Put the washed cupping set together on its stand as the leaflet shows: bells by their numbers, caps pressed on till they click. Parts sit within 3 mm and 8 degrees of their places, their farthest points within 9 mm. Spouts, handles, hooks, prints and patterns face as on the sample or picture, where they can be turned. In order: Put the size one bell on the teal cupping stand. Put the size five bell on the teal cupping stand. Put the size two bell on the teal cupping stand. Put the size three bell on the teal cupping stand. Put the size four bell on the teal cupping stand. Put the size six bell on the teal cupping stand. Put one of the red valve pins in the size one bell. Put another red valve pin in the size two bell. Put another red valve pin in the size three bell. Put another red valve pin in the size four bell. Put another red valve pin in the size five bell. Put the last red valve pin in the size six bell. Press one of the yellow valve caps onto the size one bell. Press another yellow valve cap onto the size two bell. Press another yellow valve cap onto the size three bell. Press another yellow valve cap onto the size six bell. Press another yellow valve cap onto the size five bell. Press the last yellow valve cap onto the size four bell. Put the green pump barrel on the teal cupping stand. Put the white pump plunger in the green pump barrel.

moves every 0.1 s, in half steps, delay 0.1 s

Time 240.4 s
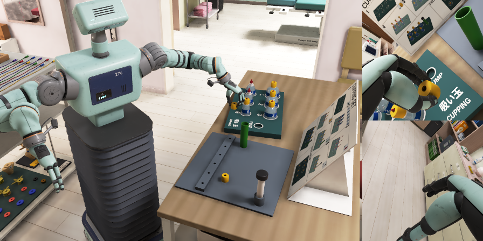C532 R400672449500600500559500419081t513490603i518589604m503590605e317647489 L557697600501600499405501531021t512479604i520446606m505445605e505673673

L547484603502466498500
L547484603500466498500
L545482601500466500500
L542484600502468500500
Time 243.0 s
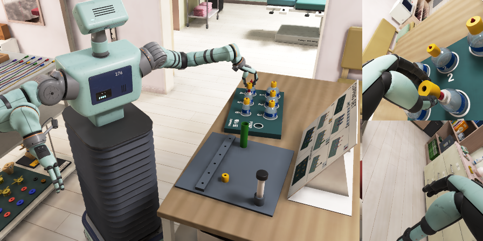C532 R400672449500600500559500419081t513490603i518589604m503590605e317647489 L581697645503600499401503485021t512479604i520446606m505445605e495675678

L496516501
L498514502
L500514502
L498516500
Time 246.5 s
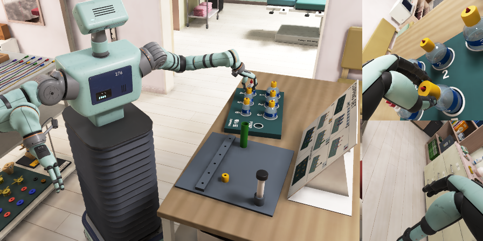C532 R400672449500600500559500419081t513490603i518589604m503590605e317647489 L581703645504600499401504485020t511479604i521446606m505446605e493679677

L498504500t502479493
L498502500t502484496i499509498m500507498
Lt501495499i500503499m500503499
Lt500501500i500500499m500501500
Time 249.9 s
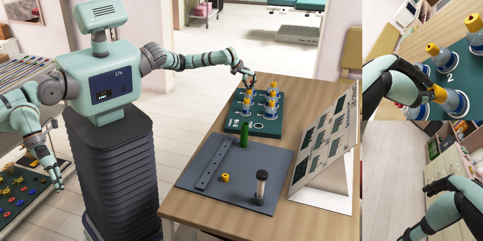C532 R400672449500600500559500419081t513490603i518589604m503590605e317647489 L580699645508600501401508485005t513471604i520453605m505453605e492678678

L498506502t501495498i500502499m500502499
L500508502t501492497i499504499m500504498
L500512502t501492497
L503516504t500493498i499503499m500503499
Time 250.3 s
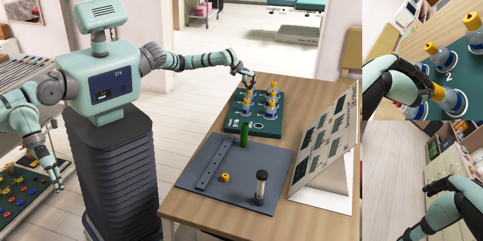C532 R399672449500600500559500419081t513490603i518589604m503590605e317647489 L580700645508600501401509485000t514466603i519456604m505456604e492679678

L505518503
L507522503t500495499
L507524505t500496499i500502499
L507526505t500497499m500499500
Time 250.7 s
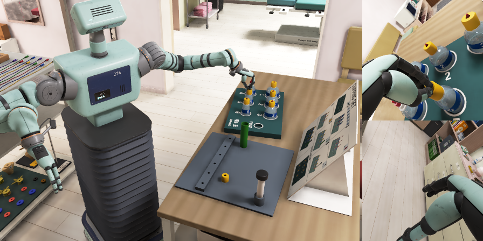C532 R398672449500600500559500419081t513490603i518589604m503590605e317647489 L579700644509600501402509485000t513464602i519456604m505458603e492679677

Li500501500
L509526504t500498500
Lt500496500i500502500m500501500
Lt500495499
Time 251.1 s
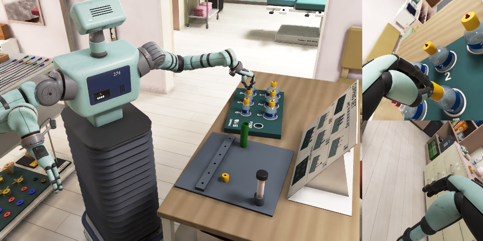C532 R398672449500600500559500419081t513490603i518589604m503590605e317646489 L579701644509600501402509485000t514464602i519457604m505457603e492679677

hold
L507522505t500497499
L507518505t499498500i499500500m499500500
L507512505t499499500m500499500
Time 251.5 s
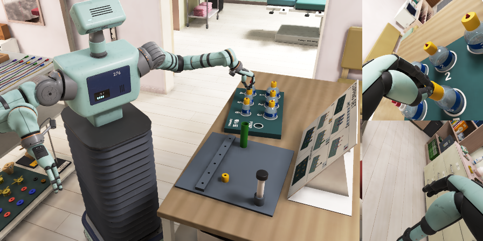C532 R398672449500600500559500419081t513490603i518589604m503590605e317646489 L579700645509600501402509485000t514464602i520457604m505457603e491679677

L507508505t499500500i500499500
L505506503
L505502503
L503500504t500498500i500501500
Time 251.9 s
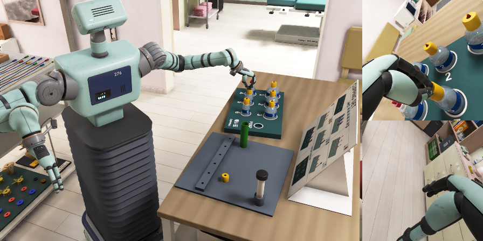C532 R399672449500600500559500419081t513490603i518589604m503590605e317646489 L580700645508600501401508485000t514465602i519455604m505456603e492679678

L503500504i500502500m500501500
Lt499500500i499500500m500499500
L500500502t499504501i500497500m500496501
Lt499507502i501495501m500494502
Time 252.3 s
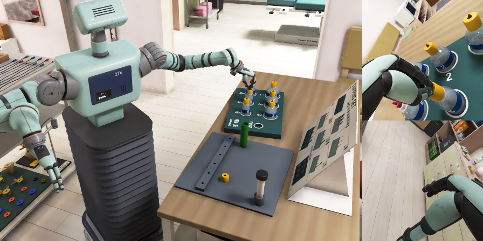C532 R399672449500600500559500419081t513490603i518589604m503590605e317647489 L580700645508600501401508485000t514464603i519455605m505456604e492678678

L500498502t499508502i501494501m500494502
L500484502t499510501i500493500m500493501
L498468498t499508501i500497500m500497500
L492462479t500508500i500494500m500493500e515488501
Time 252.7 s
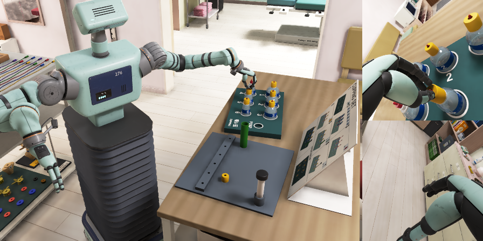C532 R400672449500600500559500419081t513490603i518589604m503590605e317647489 L580699645508600501401508485010t513472604i520449605m505449605e492678678

L485462456500504500500t500510500i500489500m500489500
L476470431500508500500t500510500i500488500m500488500
L470480412500512502500
L469490404500514502500
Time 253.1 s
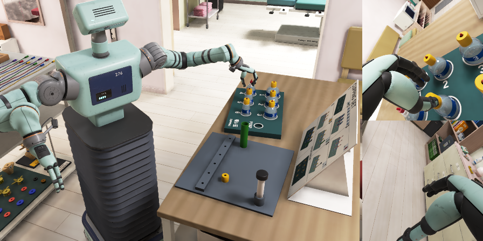C532 R400672449500600500559500419081t513490603i518589604m503590605e317647489 L577692636508600501401509488032t512483605i520438605m505438605e496674678

L468494400500516502500m500499500
L468496398498518502500
L468498398498518502500
L466498399498516502500e557478466
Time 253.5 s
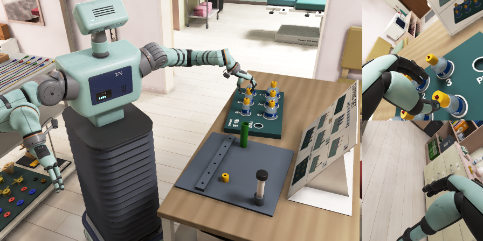C532 R400672449500600500559500419081t513490603i518589604m503590605e317647489 L570691614507600501400507500039t512487605i520435605m505435605e506670675

L466498399498516502500e561474457
L468498398498518502500e564468451
L468498398499518504500e565464446
L466498399499518504500e565462436
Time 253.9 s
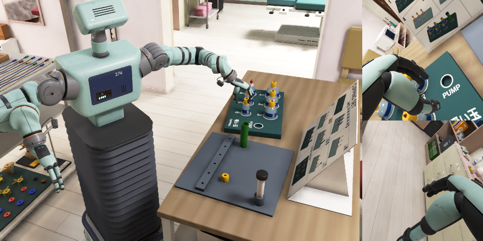C532 R400672449500600500559500419081t513490603i518589604m503590605e317647489 L563691591506600500401506512039t512487605i520435605m505435605e519663666

L466498399498518502500e561468427
L468498398498518502500e555488418
L468496398498518502500e547512407
L468496398498518502500e538534403
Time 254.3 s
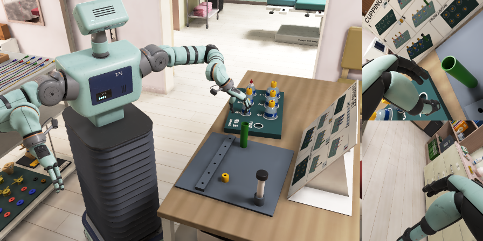C532 R400672449500600500559500419081t513490603i518589604m503590605e317647489 L556691569505600501403504524039t512487605i520435605m505435605e532657650

L467498396498518502500e528544397
L465498395498518502500e520544394
L465498395498518502500e512540394
L465498397498518502500e504536395
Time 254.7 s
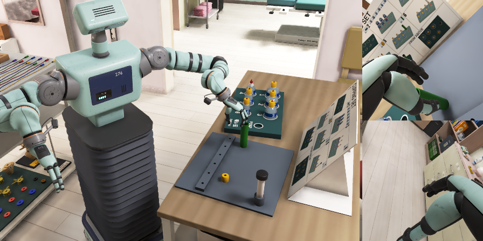C532 R400672449500600500559500419081t513490603i518589604m503590605e317646489 L549692547504600500407503536039t512487605i520435605m505435605e539664628

L465500397498518502500e496532397
L466508399498518502500e486530401
L466518401498518502500
L470534410498518502500
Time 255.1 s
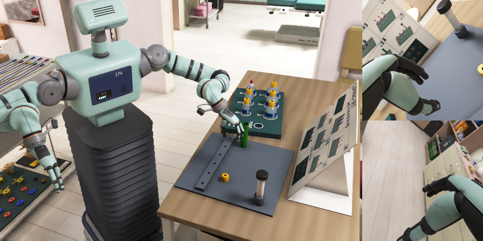C532 R400672449500600500559500419081t513490603i518589604m503590605e317646490 L541693525502600501412501548039t512487605i520435605m505435605e538671605

L473550424498516502500
L481560447498512500500
L489564467498508500500
L493552487
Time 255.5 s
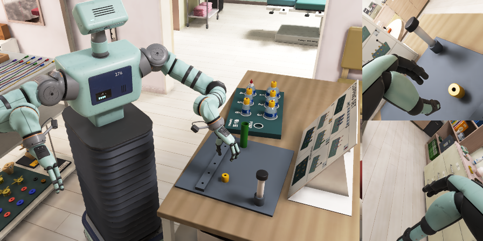C532 R399672449500600500559500419081t513490603i518589604m503590605e317646490 L536703508501600501418500557039t512487605i520435605m505435605e533677593

L497536496498504500500
L498518500498502500500
hold
L500498502
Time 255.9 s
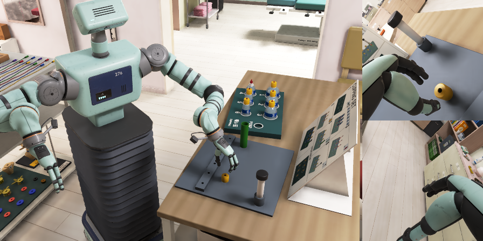C532 R399672449500600500559500419081t513490603i518589604m503590605e317647490 L535712506500600500419500559039t512487605i520435605m505435605e530681592

hold
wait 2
L501496504
hold
L501498504
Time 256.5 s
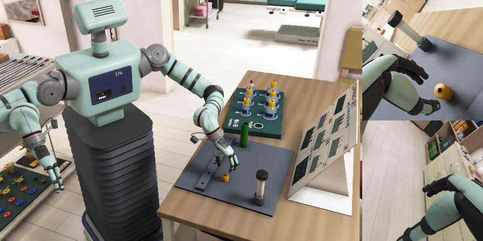C532 R399672449500600500559500419081t513490603i518589604m503590605e317647490 L535712506500600500419500559039t512487605i520435605m505435605e530681593

hold
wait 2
L500512498
L500528492
L500534492
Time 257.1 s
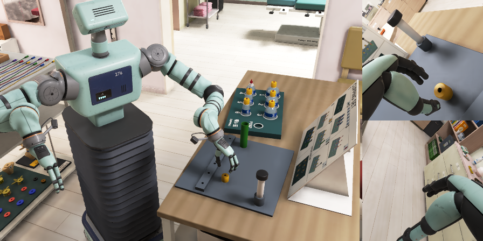C532 R399672449500600500559500419081t513490603i518589604m503590605e317647490 L535713506500600500419500559039t512487605i520435605m505435605e530682593

L499534494
L500528498
L500520502
L499510504
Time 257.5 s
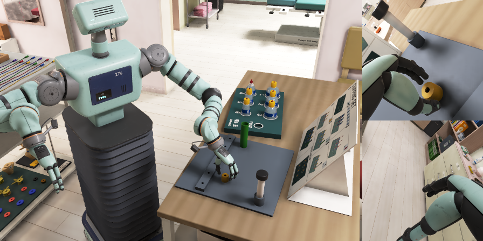C532 R399672449500600500559500419081t513490603i518589604m503590605e317647490 L535721504500600500419500559039t512487605i520435605m505435605e528684592

hold
hold
Lt500497500i500503500m500503500
Lt500494500i500505500m500505500
Li500505500m500505500
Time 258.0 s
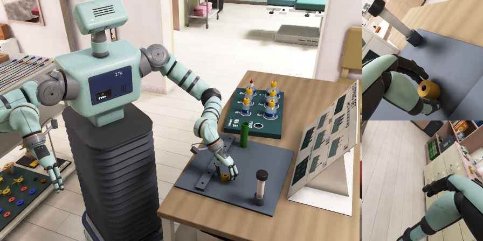C532 R399672449500600500559500419081t513490603i518589604m503590605e317647490 L535723504500600500419500559038t512486605i520435605m505435605e528685592

Lt500495500i500505500m500505500
Lt500495500i500505500m500505500
Li500505500m500505500
Lt500495500i500505500m500505500
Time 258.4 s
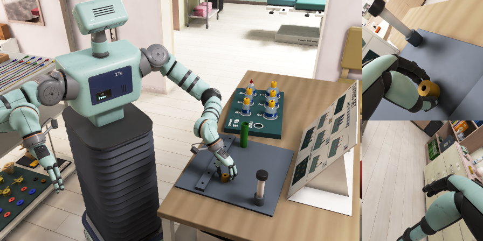C532 R399672449500600500559500419081t513490603i518589604m503590605e317647490 L535723504500600500419500559025t512480605i520442605m505442605e528685592

Lt500497499i500501499m500501499
Lt501492498i499503499m500503499
Lt501487496i499505498m500505497
Lt501486496i499506498m500506497
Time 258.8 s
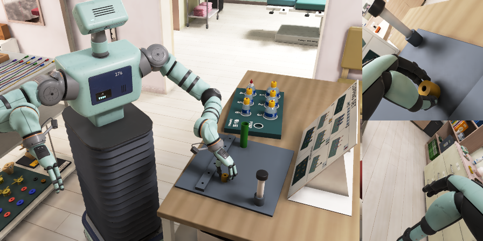C532 R399672449500600500559500419081t513490603i518589604m503590605e317647490 L535723504500600500419500559023t513479605i520443605m505444605e528685592

Li499507498m500507497
Lm499506498
hold
hold
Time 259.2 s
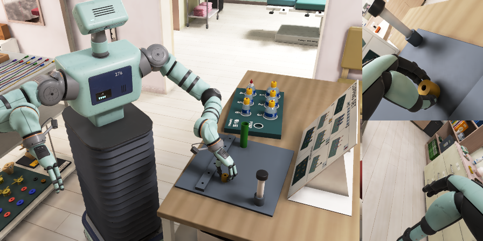C532 R399672449500600500559500419081t513490603i518589604m503590605e317647490 L535723504500600500419500559021t513477604i520444605m506444605e528685592

L500478502
L501454504
L502432508500496500500
L503414516500492500500
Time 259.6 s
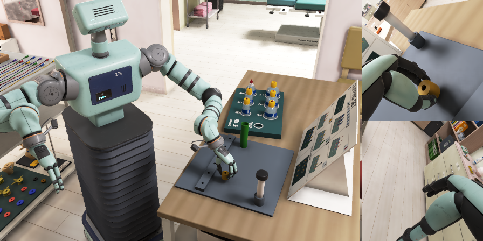C532 R399672449500600500559500419081t513490603i518589604m503590605e317647490 L535718504500600500419500559021t513477604i520444605m505444605e529684592

L508404529500488500500e522464500
L513406544500484500500e526460509
L519416564500482500500
L522434581500482500500
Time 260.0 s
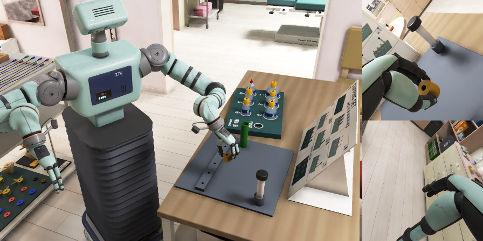C532 R399672449500600500559500419081t513490603i518589604m503590605e317647490 L537699510500600499415501552021t513477604i520444605m505444605e533677593

L527456595502482500500
L528476602502480500500
L529488606502480500500
L531496606502480502500
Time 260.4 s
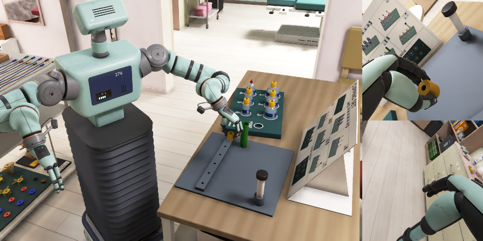C532 R399672449500600500559500419081t513490603i518589604m503590605e317647490 L543689529501600499408501540021t513477604i520444605m505444605e539670608

L532500608502480502500e497472600
L530500608500480500500e488472602
L530500608500480500500e481462600
L530500608502480500500e474458597
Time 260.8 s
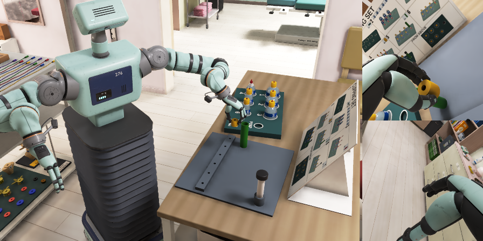C532 R400672449500600500559500419081t513490603i518589604m503590605e317647490 L549689552501600499403501526021t513477604i520444605m505444605e539663630

L529498606502480500500e466466594
L529498606502480500500e457480590
L531500606502480500500e449504583
L529500606502480500500e445526570
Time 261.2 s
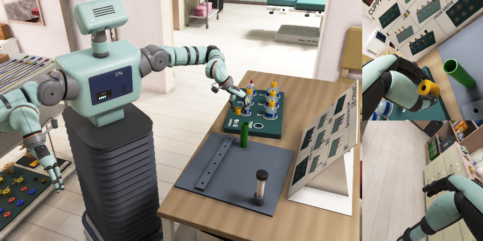C532 R400672449500600500559500419081t513490603i518589604m503590605e317647489 L556689574501600499401501512021t513477604i520444605m505444605e531657652

L529500606502478500500
L530500608502478498500
L530500610502480498500
L530500610502480500500
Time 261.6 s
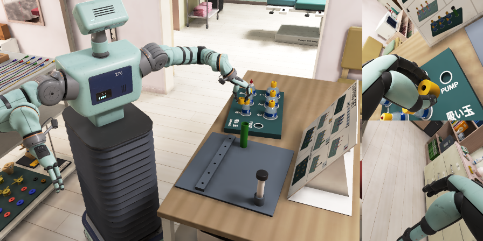C532 R400672449500600500559500419081t513490603i518589604m503590605e317647489 L563689597501600499400501497021t513477604i520444605m505444605e518664666

L530500608502480500500
L530500608502480498500e448530525
L530500608502478498500e454530517
L530500608502478500500
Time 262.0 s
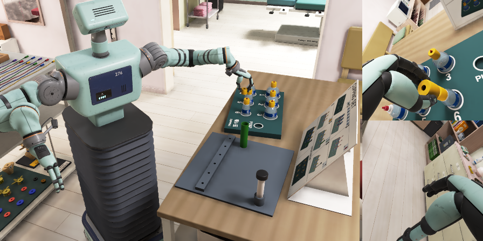C532 R400672449500600500559500419081t513490603i518589604m503590605e317647489 L570689620502600499401501483021t513477604i520444605m505444605e506671674

L530500608502480500500t500487497
L527500607502480500500
L527500607502480498500
L527500605502482498500
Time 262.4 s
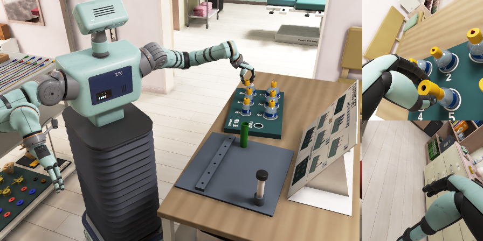C532 R400672449500600500559500419081t513490603i518589604m503590605e317647489 L576689642501600500405501468021t512477604i520444605m505444605e499674677

L525502595502484500500
L521506584502488500500
L518508570502492498500
L513510557502494498500
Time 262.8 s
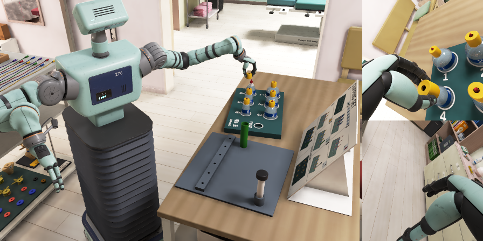C532 R400672449500600500559500419081t513490603i518589604m503590605e317647489 L582690662502600500409501458021t512477604i520444605m505444605e496675678

L508510539502496500500
L505510524
L502506512
hold
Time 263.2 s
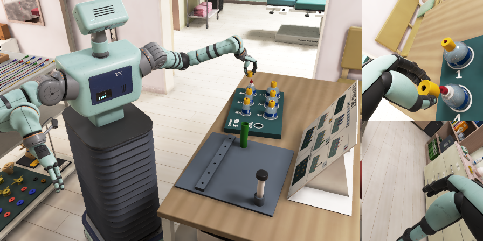C532 R400672449500600500559500419081t513490603i518589604m503590605e317647489 L585693671502600501410502456021t512477604i520444605m505444605e496676678

hold
hold
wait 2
L498496498
hold
